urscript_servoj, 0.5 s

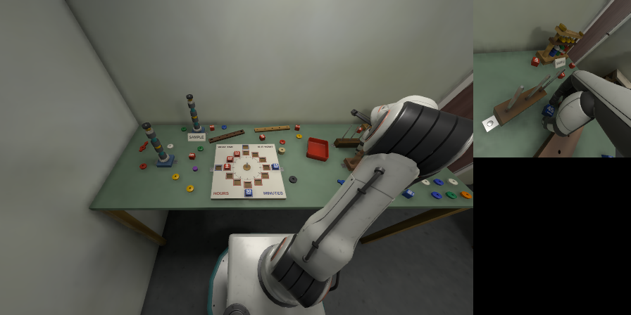R joints 42 28 90 -36 35 33, 571 -497 809, -1 1 -100, 44 -90 -1, 20, tips 22 38 176, 22 95 178, 9 62 104, -14 57 93, -30 56 84. Torso joints 347. Base. Head 0 50. Camera 19 154 1410, 64 0 -77, 0 -100 0
servoj([0.7290, 0.4915, 1.5697, -0.6214, 0.6110, 0.5676])
rq_move(218)
set_thumb([0.022, 0.038, 0.176])
set_index([0.022, 0.095, 0.178])
set_middle([0.009, 0.062, 0.104])
set_ring([-0.014, 0.057, 0.093])
set_little([-0.030, 0.056, 0.084])
set_torso([0.347])
set_base([0.000, 0.000, 0.0000])
set_head([-0.0008, 0.8735])

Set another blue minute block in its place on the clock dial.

servoj([0.7282, 0.4917, 1.5691, -0.6234, 0.6103, 0.5700])
rq_move(224)
set_thumb([0.022, 0.039, 0.177])
set_index([0.021, 0.094, 0.178])
set_middle([0.009, 0.062, 0.105])
set_ring([-0.014, 0.057, 0.094])
set_little([-0.030, 0.056, 0.085])
set_base([0.000, 0.000, 0.0001])
set_head([0.0017, 0.8738])
